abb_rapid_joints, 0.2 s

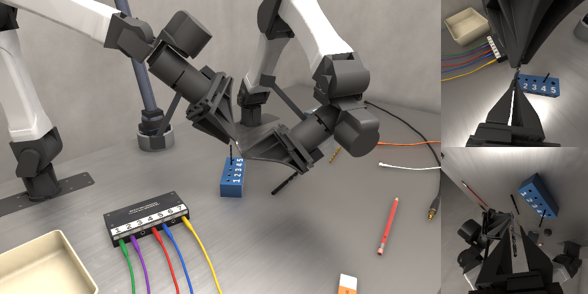R joints 54 -4 120 18 85 -52, 315 17 124, 35 63 -69, -84 -10 -53, 22. L joints 18 35 90 67 37 53, 343 40 94, -37 -73 -58, -73 61 -31, 5. Camera 761 -319 380, -73 52 -44, 59 80 -4
T_ROB_R: MoveAbsJ [53.8,-4.3,120.3,17.8,84.7,-51.5], vmax, fine, tool0;
T_ROB_R: g_MoveTo 22.3;
T_ROB_L: MoveAbsJ [18.4,34.7,89.9,67.0,36.5,53.5], vmax, fine, tool0;
T_ROB_L: g_MoveTo 4.7;

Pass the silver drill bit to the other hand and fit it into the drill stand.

T_ROB_R: MoveAbsJ [54.1,-3.6,120.0,17.8,84.7,-51.4], vmax, fine, tool0;
T_ROB_R: g_MoveTo 22.4;
T_ROB_L: g_MoveTo 0.0;
